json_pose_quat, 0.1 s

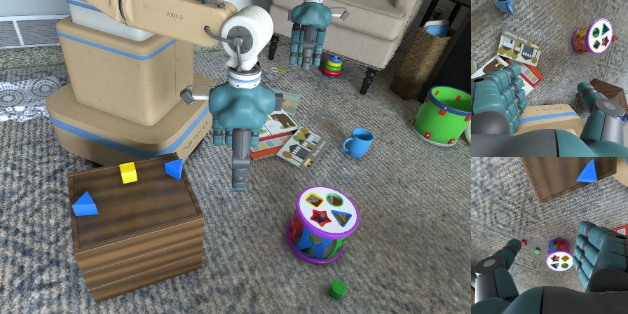R 542 -387 418, 5 -2 -100, -40 92 -4, 116, tips 0 -74 181, 43 68 183, 14 68 183, -14 68 183, -43 68 183. L 576 158 424, 17 -29 -94, 15 -94 31, 115, tips 0 74 181, 43 -67 184, 14 -67 184, -14 -67 184, -43 -67 184. Camera 684 -883 882, -21 71 -67, 92 37 10
{"right": {"position": [0.542, -0.387, 0.418], "rotation": [0.024, -0.204, 0.978, -0.014], "gripper": 0.116, "thumb": [0.000, -0.074, 0.181], "index": [0.043, 0.068, 0.183], "middle": [0.014, 0.068, 0.183], "ring": [-0.014, 0.068, 0.183], "little": [-0.043, 0.068, 0.183]}, "left": {"position": [0.576, 0.158, 0.424], "rotation": [0.152, 0.982, 0.087, 0.071], "gripper": 0.115, "thumb": [0.000, 0.074, 0.181], "index": [0.043, -0.067, 0.184], "middle": [0.014, -0.067, 0.184], "ring": [-0.014, -0.067, 0.184], "little": [-0.043, -0.067, 0.184]}}

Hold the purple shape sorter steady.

{"right": {"position": [0.572, -0.349, 0.418], "rotation": [0.032, -0.276, 0.960, -0.023], "gripper": 0.095, "thumb": [0.000, -0.063, 0.181], "index": [0.043, 0.056, 0.183], "middle": [0.014, 0.056, 0.183], "ring": [-0.014, 0.056, 0.183], "little": [-0.043, 0.056, 0.183]}, "left": {"position": [0.578, 0.129, 0.426], "rotation": [0.215, 0.965, 0.118, 0.094], "gripper": 0.095, "thumb": [0.000, 0.063, 0.181], "index": [0.043, -0.056, 0.184], "middle": [0.014, -0.056, 0.184], "ring": [-0.014, -0.056, 0.184], "little": [-0.043, -0.056, 0.184]}}
